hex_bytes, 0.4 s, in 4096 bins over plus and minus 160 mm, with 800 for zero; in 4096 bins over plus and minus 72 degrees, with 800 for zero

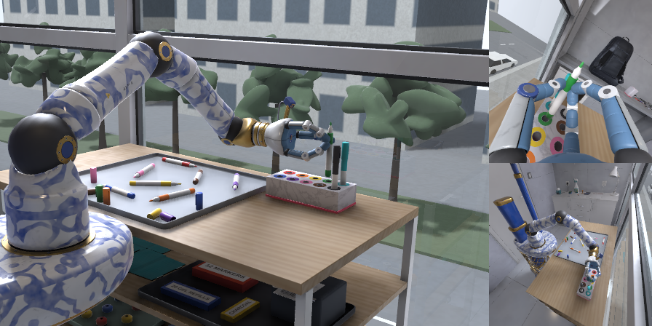R 195 294 1328, 88 -1 -47, -47 1 -88, 6, tips 0 -16 146, 6 7 142, -5 7 143. Base. Camera 1222, 1 25 97, 100 -2 0

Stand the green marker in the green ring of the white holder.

7E280080A7FF7FA802F55800800800800800800800800800800800800
